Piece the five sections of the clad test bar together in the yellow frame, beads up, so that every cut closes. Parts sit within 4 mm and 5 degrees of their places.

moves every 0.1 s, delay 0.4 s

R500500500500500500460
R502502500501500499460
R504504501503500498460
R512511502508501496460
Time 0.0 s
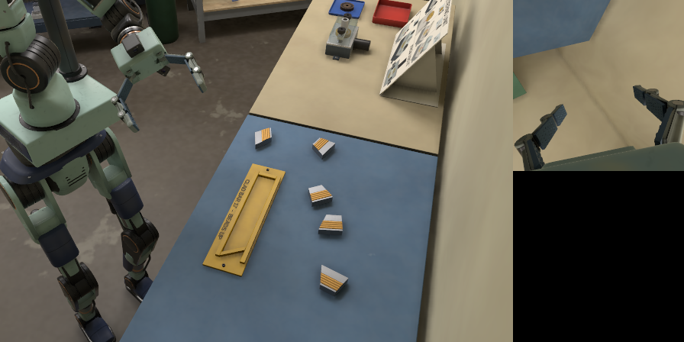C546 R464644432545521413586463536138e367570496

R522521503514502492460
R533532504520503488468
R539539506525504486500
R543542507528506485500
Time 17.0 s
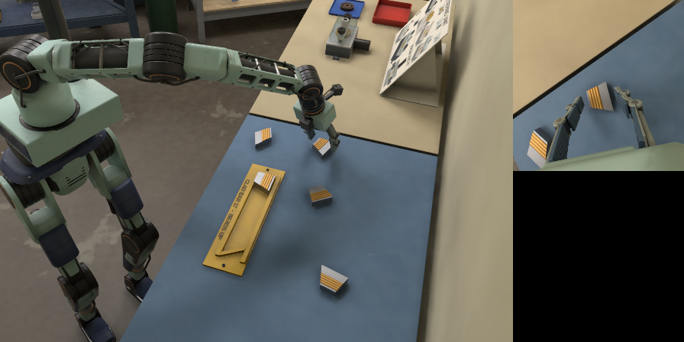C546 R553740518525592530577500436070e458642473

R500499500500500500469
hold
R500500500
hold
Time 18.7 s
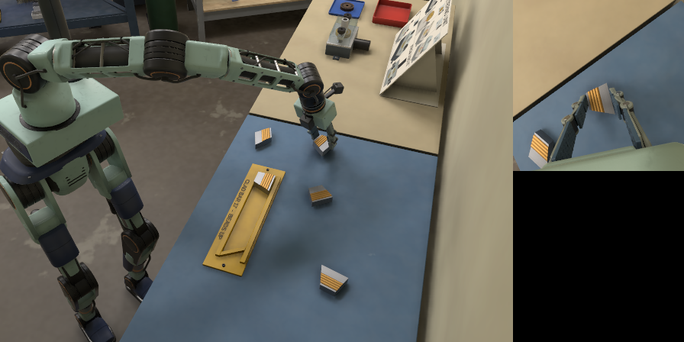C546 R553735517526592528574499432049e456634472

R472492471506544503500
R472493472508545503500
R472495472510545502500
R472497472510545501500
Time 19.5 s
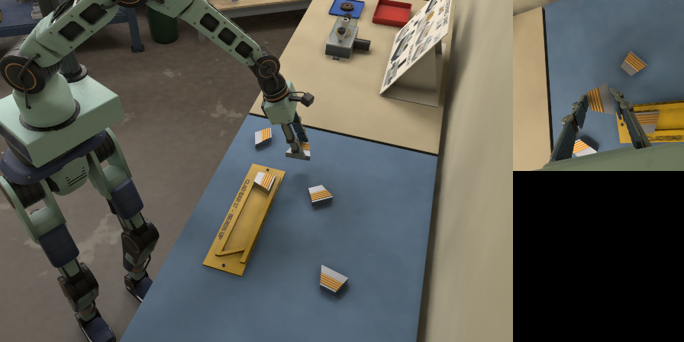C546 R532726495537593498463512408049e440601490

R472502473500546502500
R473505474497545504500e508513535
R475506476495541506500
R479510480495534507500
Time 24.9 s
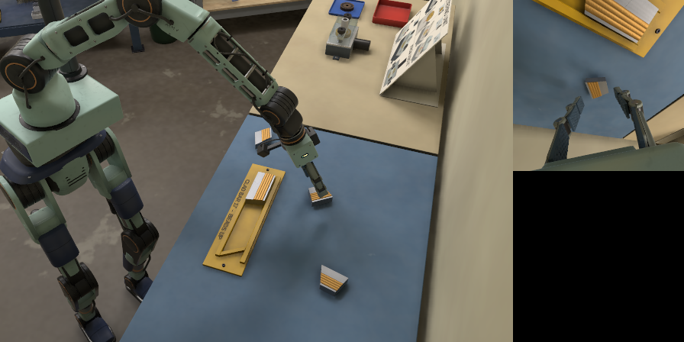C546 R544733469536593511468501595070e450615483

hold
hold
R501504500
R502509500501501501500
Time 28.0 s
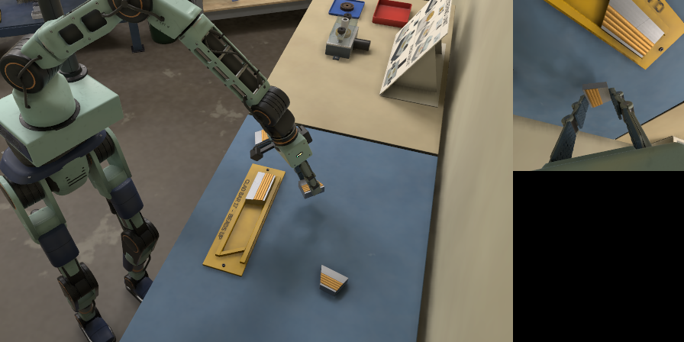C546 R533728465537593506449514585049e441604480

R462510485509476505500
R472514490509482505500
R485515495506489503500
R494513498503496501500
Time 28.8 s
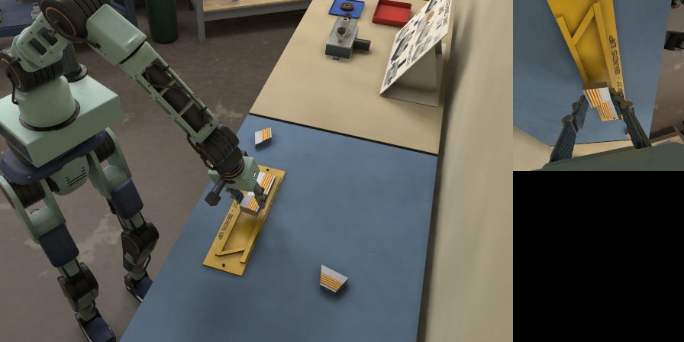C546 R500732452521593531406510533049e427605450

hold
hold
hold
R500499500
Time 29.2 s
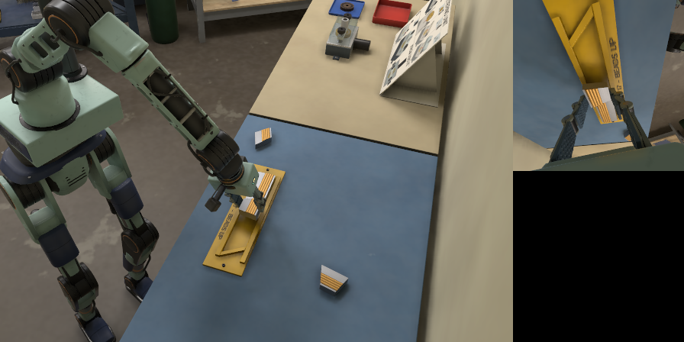C546 R500734452521593531406510533049e428605450

R500501502
R501502504
R501503505
R501502505
R500502504
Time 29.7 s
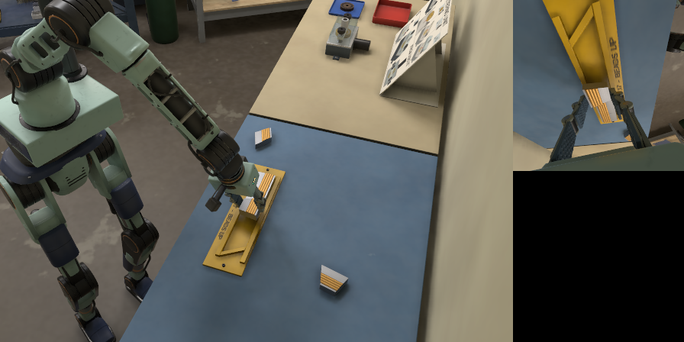C546 R500734452521593531406510533049e428605450

R500502504500499500500
R500503504
R499503503
R498503502
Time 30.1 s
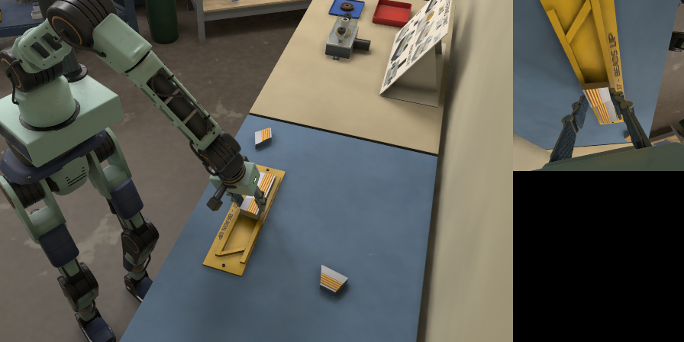C546 R501736454521593531406510533049e429606451

R498503501501500501500
R500503500502500504500
R502503501503500506500
R502503502503500507500
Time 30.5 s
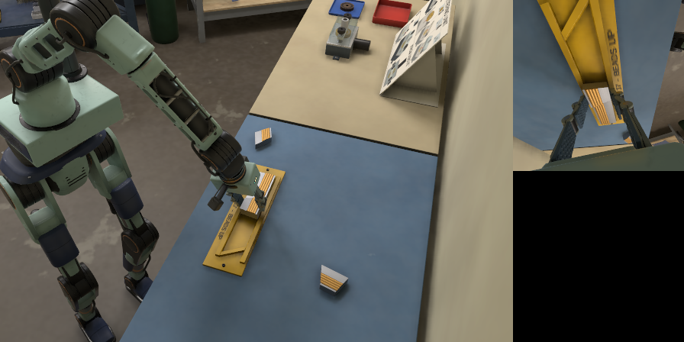C546 R501738456520593531406509532049e430607450

R502502501501500505500
hold
hold
R500499500
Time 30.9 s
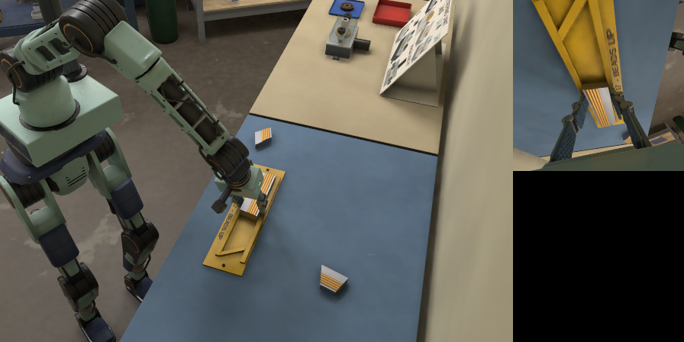C546 R501739456512593535406500533049e434611451

hold
hold
hold
R500499500500500500511
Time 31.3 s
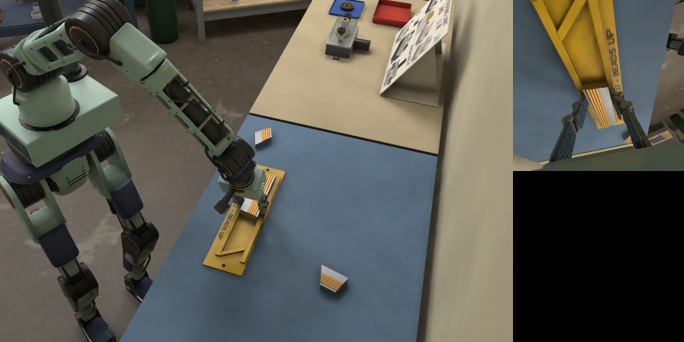C546 R501739456511593535406499533049e435611452

R500500500
hold
hold
R500501500500500500510
R500500500
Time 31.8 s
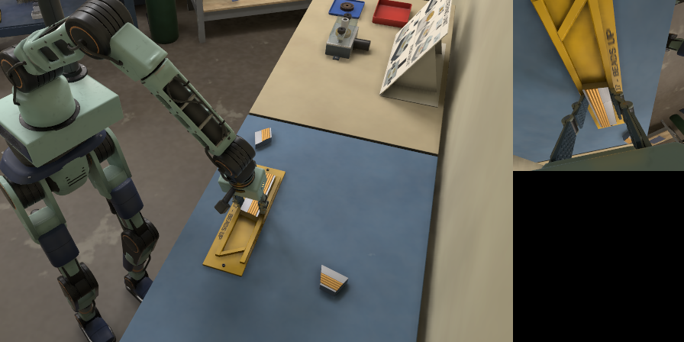C546 R501739456511593535406499533053e435611452

R500498501
R501493501500500499500
R502486499499499497500
R506481492495496493500
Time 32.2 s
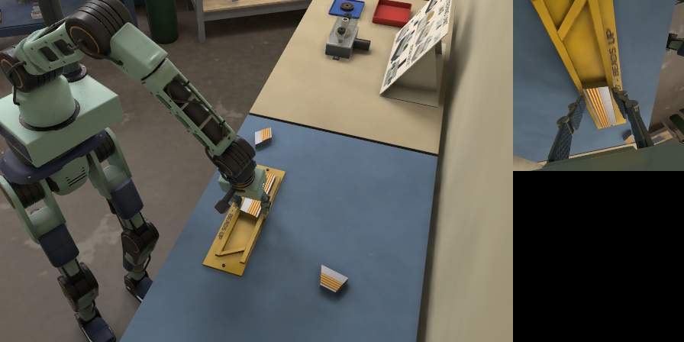C546 R501739456511593535405499533070e435612452

R512479485490492488500
R519482478483487484500
R526486470477483482500
R530490464474478486500
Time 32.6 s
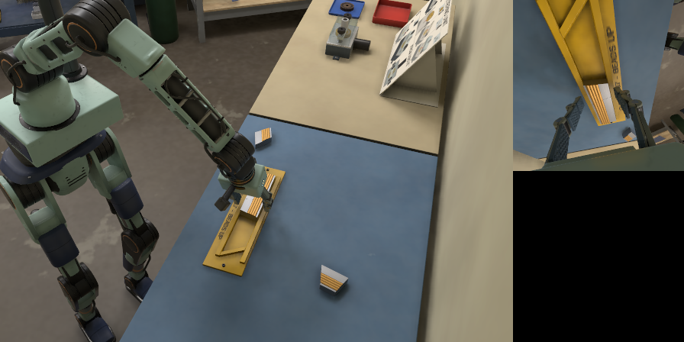C546 R502735455514593533405503531070e432607453

R534492460473475491500
R537495458474473496500
R537498456477471499500
R537502455479470501500
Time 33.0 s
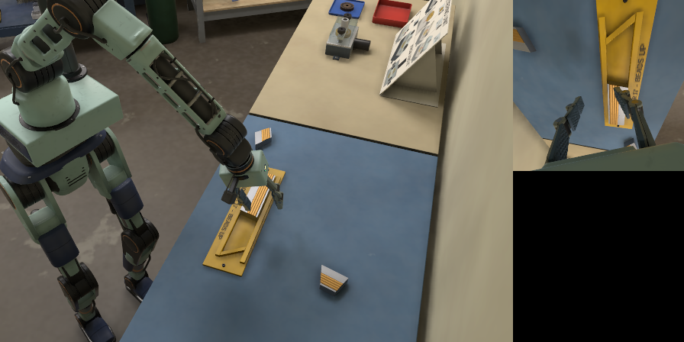C546 R512728444531594512405531505070e429602456

R537505455481471503500
R535508459482473504500
R530512464483476505500
R523513472486482505500
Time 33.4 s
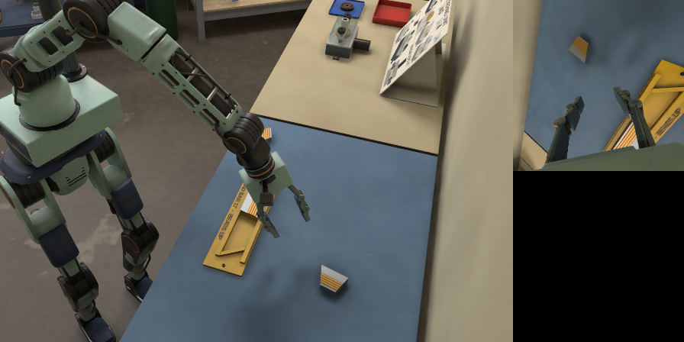C546 R528726426536593493416529454070e436611455

R515513482490488503500
R508509490494494502500
R503505496497498500500
hold
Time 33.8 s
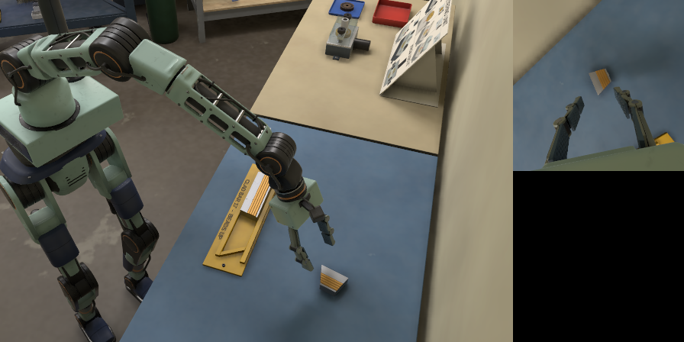C546 R542730409534593484441508420070e445630451

R500501500
hold
hold
hold
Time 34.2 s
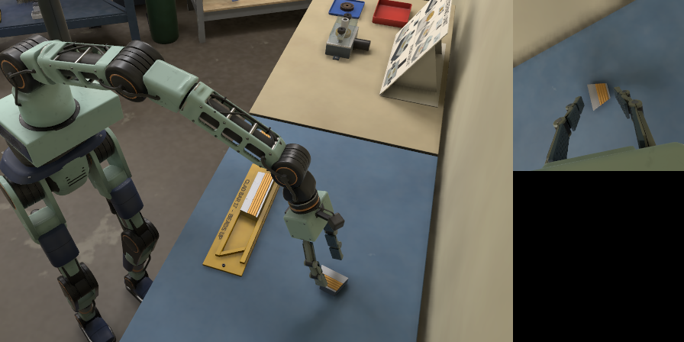C546 R545734405533592480448501415070e447635451

hold
R501504499
R503508498
R505515496499501501500
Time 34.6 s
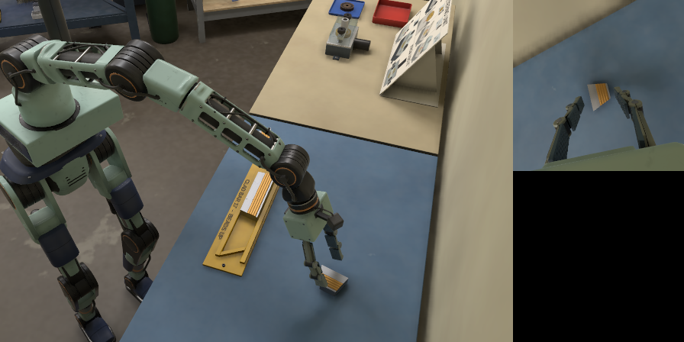C546 R545734405534592480447501415070e447635451

R506518495
R505515497
R503507498
R501502499
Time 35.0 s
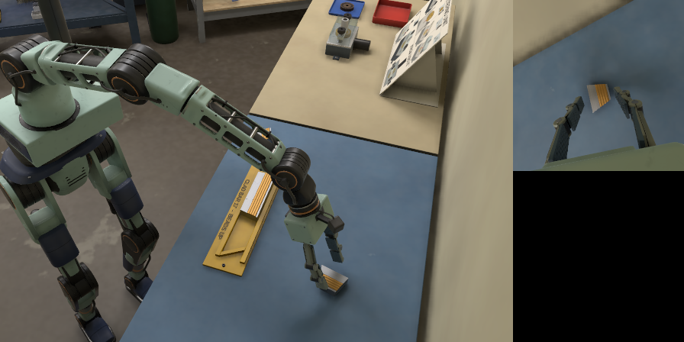C546 R546737404533592479447500415070e449639452

hold
hold
R500500500500500500469
hold
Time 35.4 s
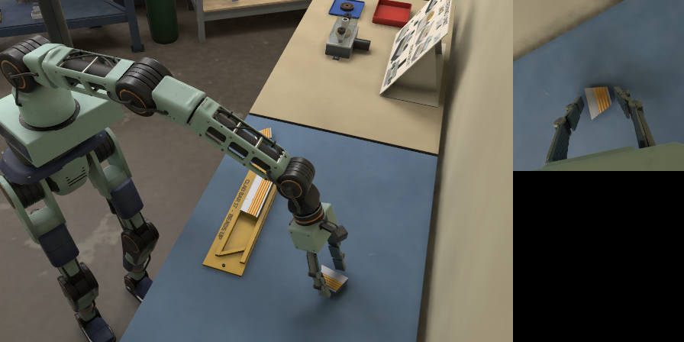C546 R548741403532592479447499415070e450645452

hold
hold
hold
hold
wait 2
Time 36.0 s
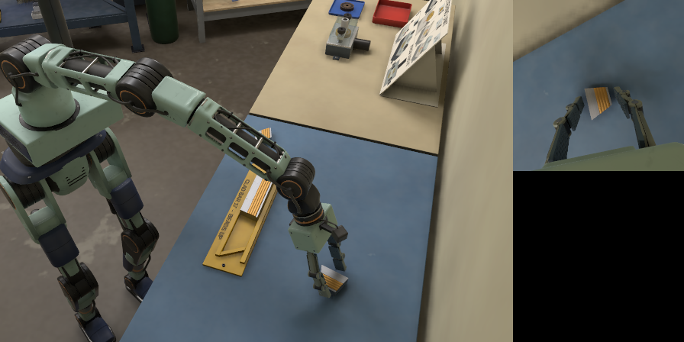C546 R548741403533592479447499415066e450645452

hold
hold
hold
hold
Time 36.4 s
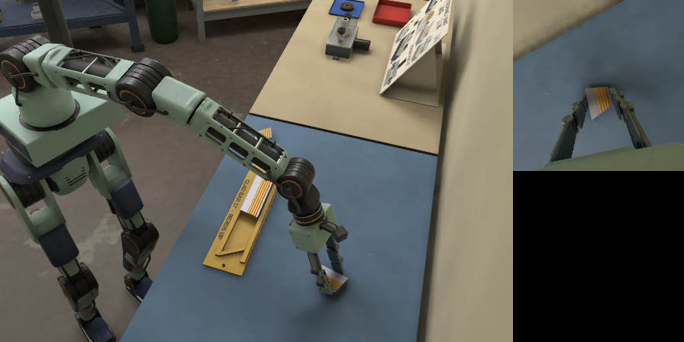C546 R548741403533592479447499415049e450645452

R500497500
R500493500
R499484501500498500500
R496475504500495500500
R486470510498487501500
R475472517496477502500
R465477526493467504500
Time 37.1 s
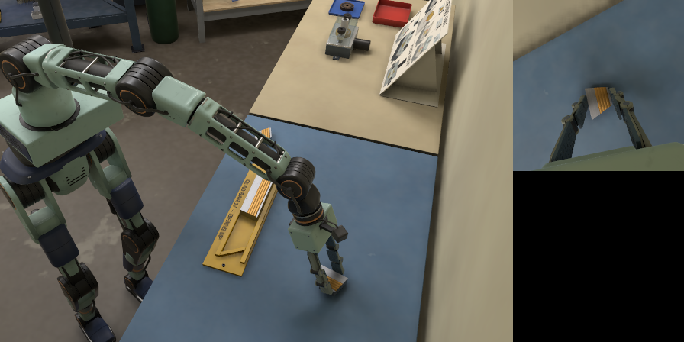C546 R548740403532592479447499415049e450643452

R457485532490459506500e462453486
R454491535489455506500e461461486
R454494534489455506500e463469487
R454497534492455505500
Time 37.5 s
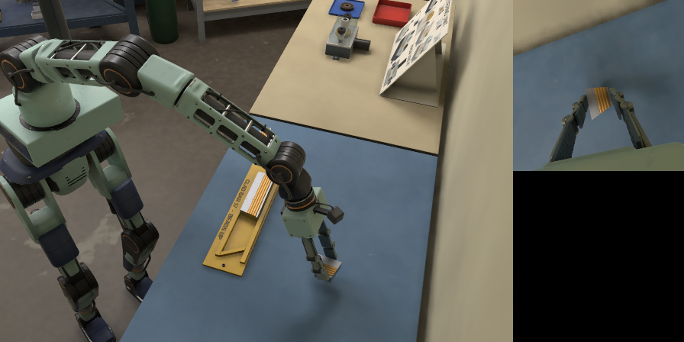C546 R540729409536592483471494405049e440622449

R455500533496455504500
R455504531502455504500
R459506530508457504500
R467509524511464503500
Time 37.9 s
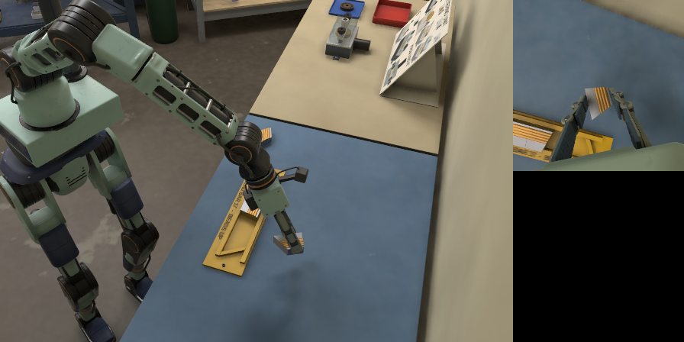C546 R520726424537593493537478410049e423607442

R477512518510474503500
R487515511507485503500
R495515505503494502500
R498510501501498501500
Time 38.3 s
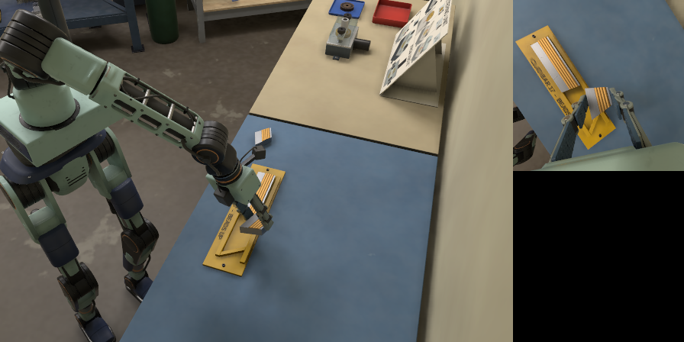C546 R501727437529594519585484450049e407615425

R499504501
hold
hold
hold
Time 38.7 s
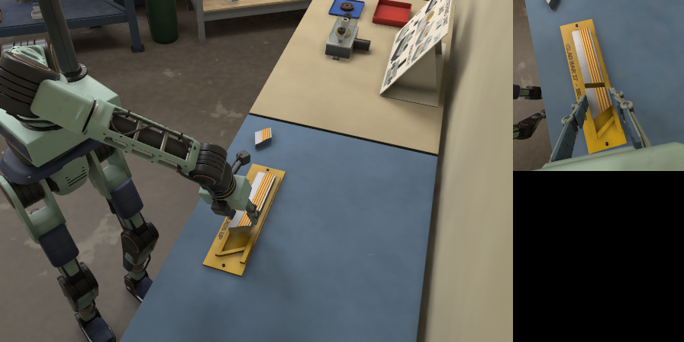C546 R496734441520593532594491468049e407624421

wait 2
R500500500
R501501502501500499500
R502502504502500498500
R501502504
R501502504502500499500
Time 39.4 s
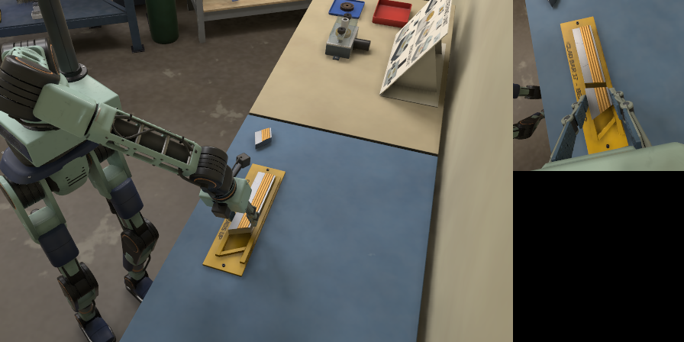C546 R496734441520593532594491468049e407624421

R501502504
R499502503
R498503503
R499503502501500501500
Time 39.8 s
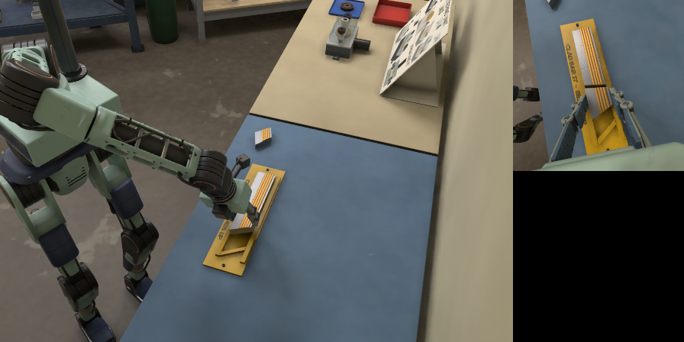C546 R497736443522591534594490468049e407626420

R501502502502500503500
R503502502502500506500
R503503502502500507500
R502502501502500505500
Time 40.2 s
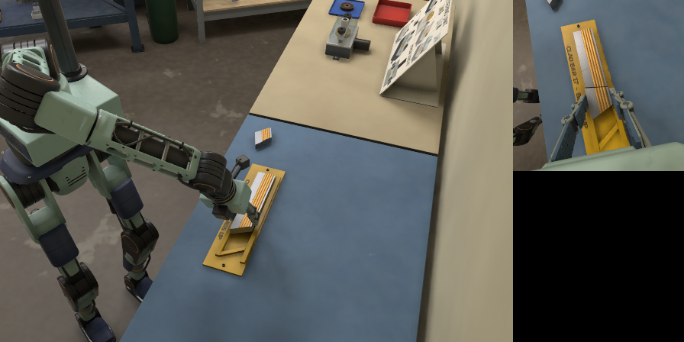C546 R497738444522591535594490467049e407627419

hold
hold
R501501502500500499511
hold
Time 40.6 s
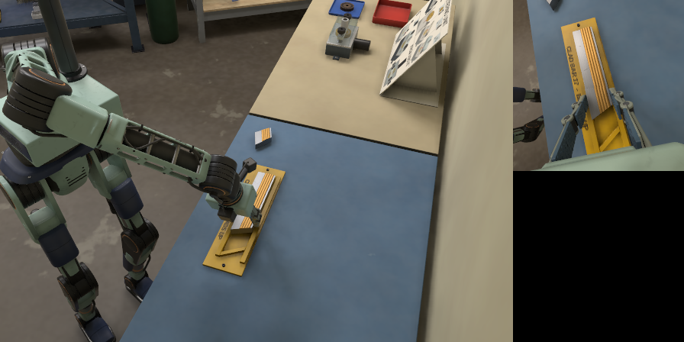C546 R498739445513592538595500467049e413630421

hold
hold
R500500499500500500510
R500498500
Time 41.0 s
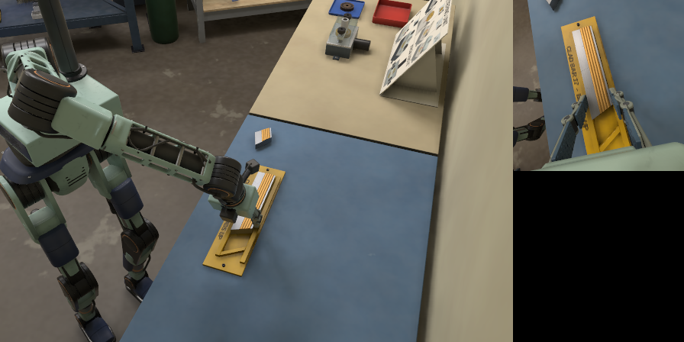C546 R498739445513592538595500467055e413630421

R500495500
R500488503499500499500
R501481508498500497500
R504478520494499493500
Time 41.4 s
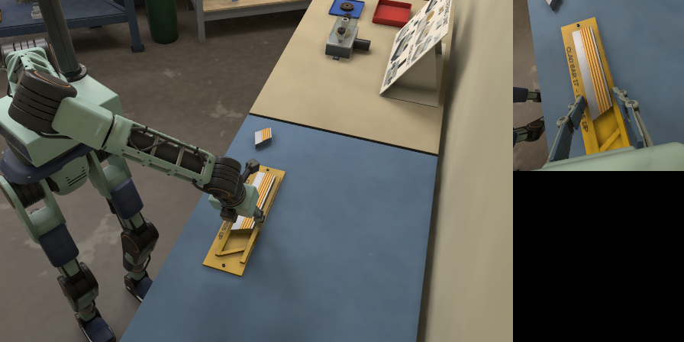C546 R498739445513591538595500467070e413630421

R506480533490498490500
R508484547486497489500
R510488556485496490500
R511492561487495492500
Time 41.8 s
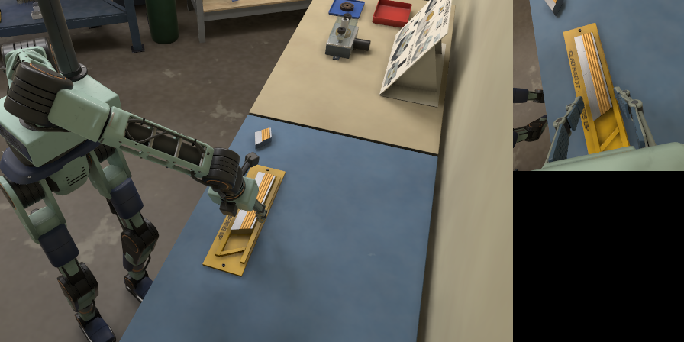C546 R499733448517592536594496467070e411622423

R511495561491494496500
R511497560497493499500
R511500561502492502500
R510503561506491505500
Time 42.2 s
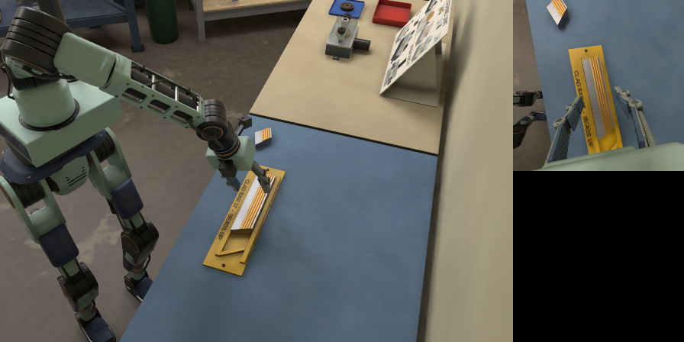C546 R502727469530594518594475476070e418602444

R510505562510490509500e528535491
R509508558510490512500e533545491
R508510554509490514500e536547501
R506512542506492512500
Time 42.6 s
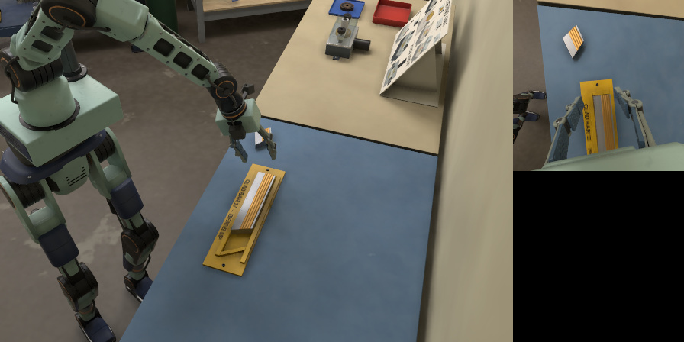C546 R507726496528594518596474487070e429602456

R504512528504495509500
R502509513502497505500
R501505504
hold
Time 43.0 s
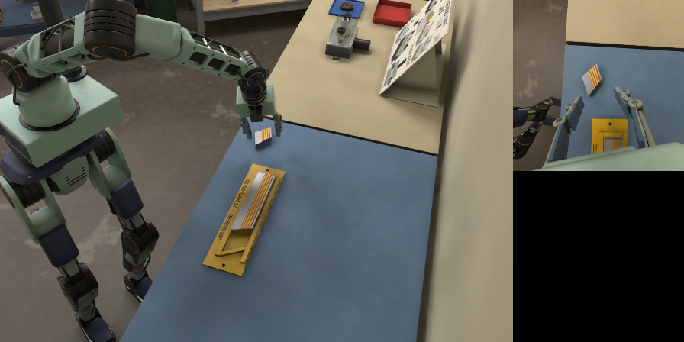C546 R510730520506594533600494499070e444621457

hold
hold
hold
hold
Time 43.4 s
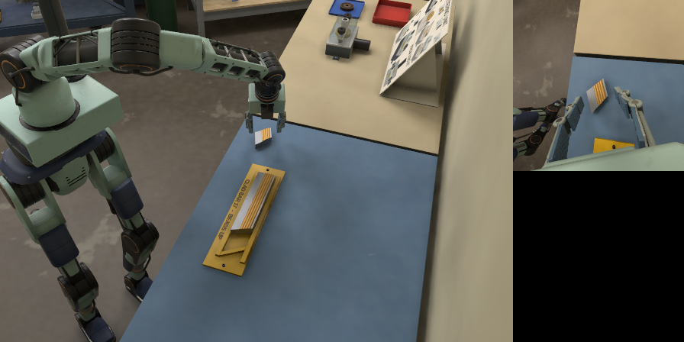C546 R511733526499594535600500503070e447625459

R499504501
R497508503
R497514506500501500500
R498518508
R499514506
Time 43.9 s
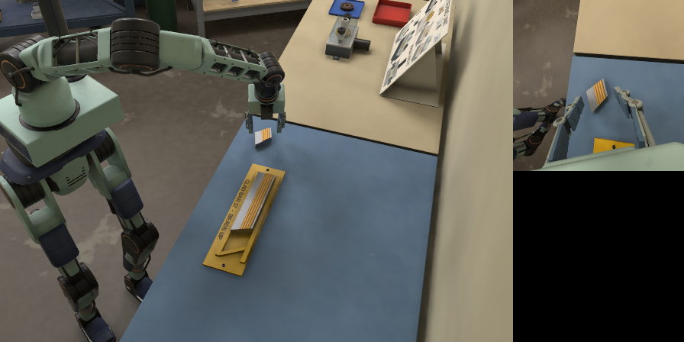C546 R511734525499594535600500503070e447626459

R500508503
hold
hold
R500500500499500500469
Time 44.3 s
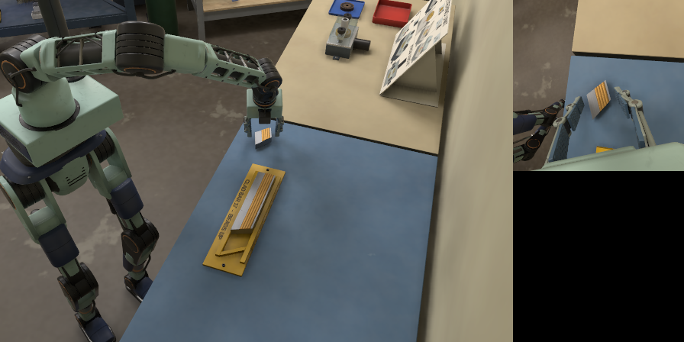C546 R510740528499594535600500502070e449628460

hold
hold
hold
hold
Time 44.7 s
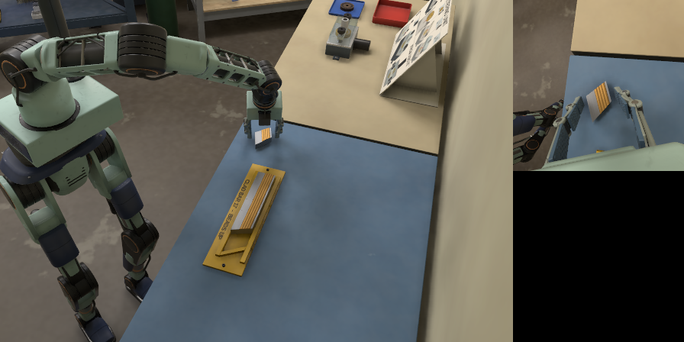C546 R510741528499594535600500502069e450629461

hold
hold
hold
R500497500
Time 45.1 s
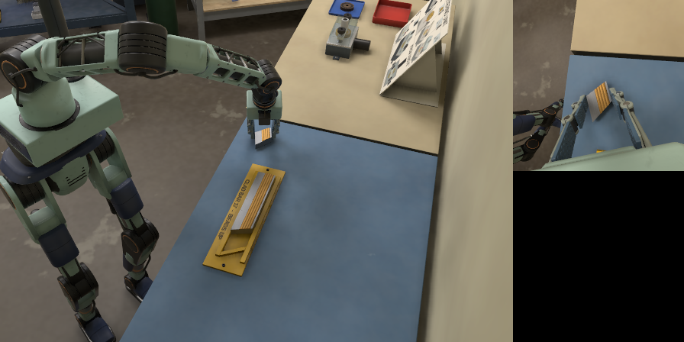C546 R510741528499594535600500502049e450628461

R500494500
R500486499501500499500
R499479496500501498500
R497474486499502496500
R495475475499503494500
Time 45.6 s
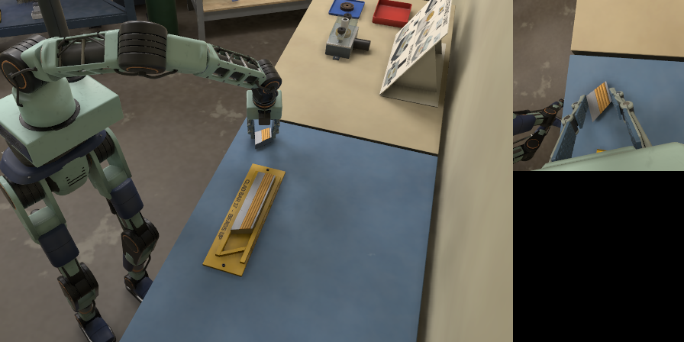C546 R510740528499594535600500502049e450628461

R493480461497506491500
R492487451495508489500
R491491445493508490500
R490493443492508491500
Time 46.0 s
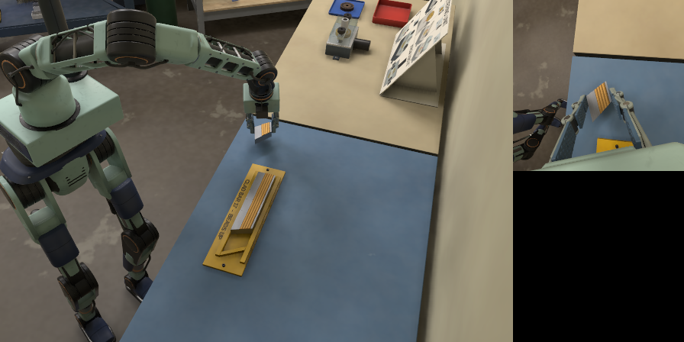C546 R509731523506594534600494499049e443618457

R490494442492508493500
R489494442492507496500
R489496441495507498500
R490498442498507500500
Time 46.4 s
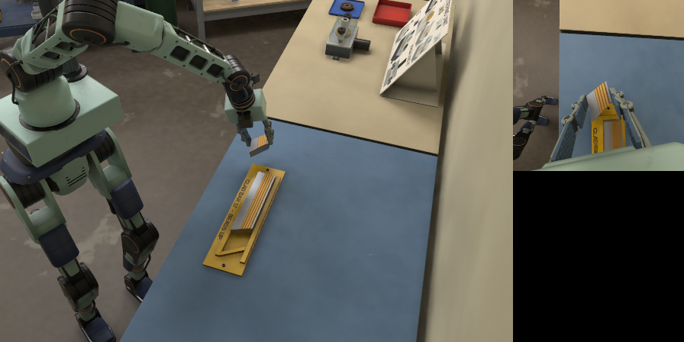C546 R505727499525594523597477488049e428603453

R489499442502506502500
R489499443506505503500e470523452
R489501442510504505500
R489502442512503508500
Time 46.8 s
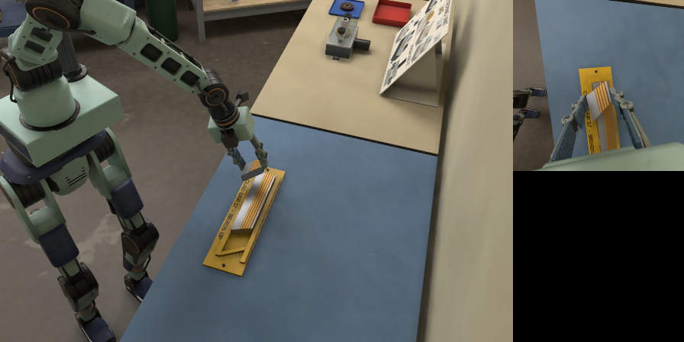C546 R501725474531594513594472480049e418598449

R490504445512503512500
R491506451511503515500
R492510461509502514500
R494514473505501511500
